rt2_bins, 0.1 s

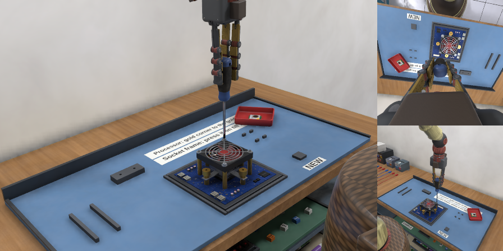R 521 100 253, 0 1 -100, -40 92 0, 31. Camera -304 622 596, 80 -41 -43, -48 -88 -4

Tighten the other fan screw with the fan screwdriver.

0 128 128 129 128 128 148 213
